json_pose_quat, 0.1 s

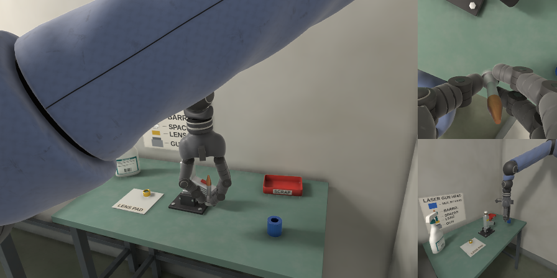R 497 -512 118, 0 -3 -100, -9 -100 3, 8, tips 0 -16 176, 15 15 179, -15 14 177. Base. Camera -152 -473 525, 93 -7 -36, -10 -99 -6
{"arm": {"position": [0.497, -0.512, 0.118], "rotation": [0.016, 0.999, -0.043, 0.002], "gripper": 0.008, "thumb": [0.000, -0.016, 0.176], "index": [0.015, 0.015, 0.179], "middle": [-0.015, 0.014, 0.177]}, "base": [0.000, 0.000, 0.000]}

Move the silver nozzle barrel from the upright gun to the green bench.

{"arm": {"position": [0.477, -0.518, 0.074], "rotation": [0.017, 0.999, -0.043, 0.000], "gripper": 0.000, "thumb": [0.000, -0.011, 0.174], "index": [0.015, 0.012, 0.176], "middle": [-0.015, 0.011, 0.176]}}
